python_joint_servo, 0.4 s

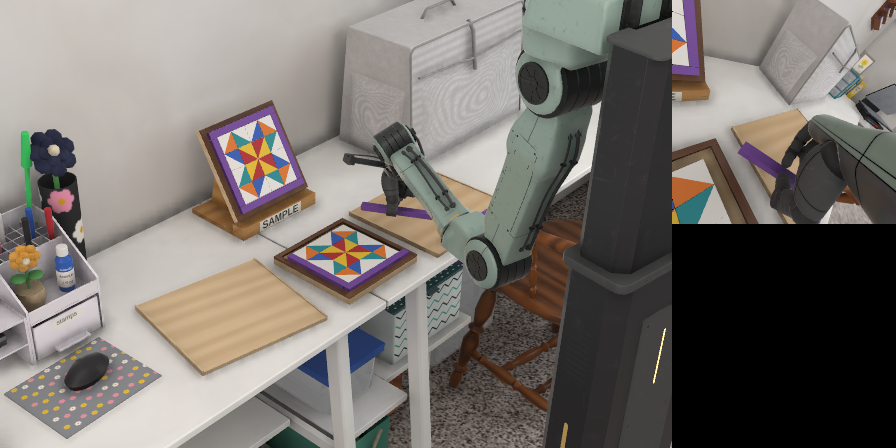R joints 6 9 102 -28 -85 45, 595 -138 71, 0 -1 -100, 56 -83 1, 3, tips 22 39 128, 25 69 131, 8 53 77, -14 51 67. Torso joints 624. Base. Camera -896 1241 1283, 66 -54 -53, -63 -78 1
arm.servo_j([0.106, 0.154, 1.785, -0.485, -1.490, 0.793])
arm.gripper.move(0.003)
arm.move_thumb(0.022, 0.039, 0.128)
arm.move_index(0.025, 0.069, 0.131)
arm.move_middle(0.008, 0.053, 0.077)
arm.move_ring(-0.014, 0.051, 0.067)
torso.move(0.624)
base.move(0.000, 0.000, 0.000)

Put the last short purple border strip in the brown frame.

arm.servo_j([-0.073, 0.253, 1.601, -0.647, -1.727, 1.304])
arm.gripper.move(0.000)
arm.move_thumb(0.023, 0.044, 0.126)
arm.move_index(0.025, 0.064, 0.129)
arm.move_ring(-0.014, 0.051, 0.068)
